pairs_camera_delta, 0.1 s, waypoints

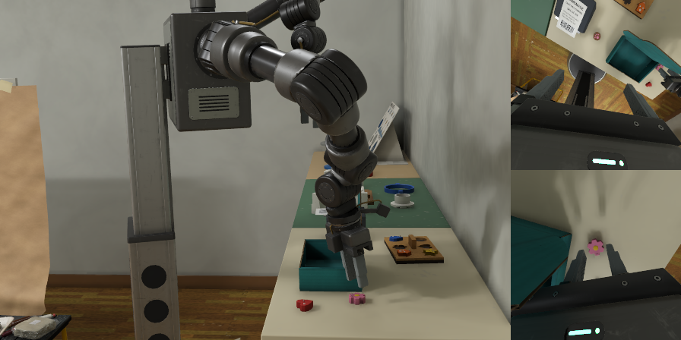R 217 230 1378, 22 94 25, 36 16 -92, 38. L 145 -129 1693, 4 98 18, 18 17 -97, 110. Base. Camera 534, -4 -98 -18

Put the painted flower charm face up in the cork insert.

R: position x=+0 y=+0 z=+0 grip=+16 | L: position x=+1 y=+0 z=+0 | base forward=+0 left=+0 turn_left=+0.1
